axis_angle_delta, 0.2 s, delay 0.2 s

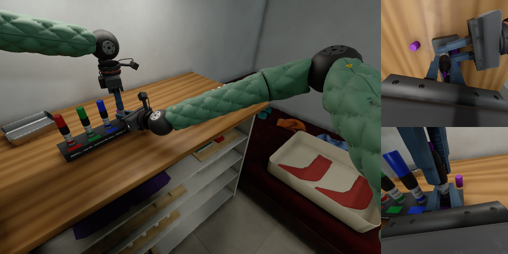R 746 264 57, 53 83 -18, 84 -53 0, 20. L 745 261 103, -1 0 -100, -92 -40 1, 23. Base. Camera 149 1 436, 80 -1 -59, -1 -100 0

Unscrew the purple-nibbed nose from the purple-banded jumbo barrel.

right position: 0.0 0.0 0.0; rotation: 0.44 -0.81 -0.40 0.1; gripper: 0.0
left position: 0.0 0.0 -0.1; rotation: -0.01 -0.04 -1.00 7.9; gripper: 3.4
base: 0.0 0.0 0.0
